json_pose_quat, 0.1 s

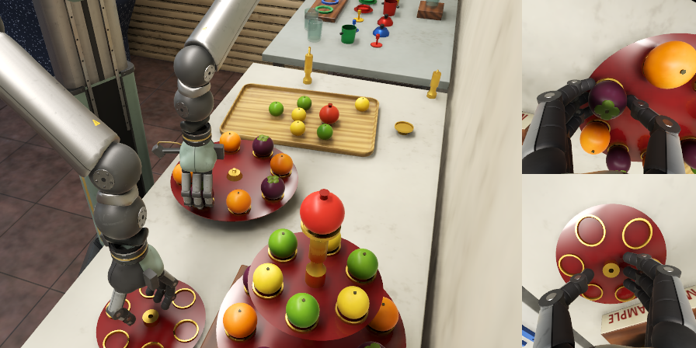R 604 -333 845, 0 0 -100, -5 100 0, 43, tips 0 -32 145, 23 29 146, 0 29 146, -23 29 146. L 463 -74 873, 0 -1 -100, -65 76 0, 50, tips 0 33 145, 23 -28 146, 0 -34 147, -23 -27 146. Base. Camera 1129 -557 1585, -55 55 -63, 71 70 0
{"right": {"position": [0.604, -0.333, 0.845], "rotation": [0.002, 0.026, -1.000, -0.001], "gripper": 0.043, "thumb": [0.000, -0.032, 0.145], "index": [0.023, 0.029, 0.146], "middle": [0.000, 0.029, 0.146], "ring": [-0.023, 0.029, 0.146]}, "left": {"position": [0.463, -0.074, 0.873], "rotation": [0.003, 0.344, -0.939, 0.003], "gripper": 0.050, "thumb": [0.000, 0.033, 0.145], "index": [0.023, -0.028, 0.146], "middle": [0.000, -0.034, 0.147], "ring": [-0.023, -0.027, 0.146]}, "base": [0.000, 0.000, 0.000]}

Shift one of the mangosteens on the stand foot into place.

{"right": {"rotation": [0.002, 0.026, -1.000, 0.000], "thumb": [0.000, -0.031, 0.145], "index": [0.023, 0.029, 0.147], "middle": [0.000, 0.029, 0.147], "ring": [-0.023, 0.029, 0.147]}, "left": {"gripper": 0.051, "thumb": [0.000, 0.034, 0.145], "index": [0.023, -0.029, 0.146], "middle": [0.000, -0.035, 0.147], "ring": [-0.023, -0.028, 0.146]}}
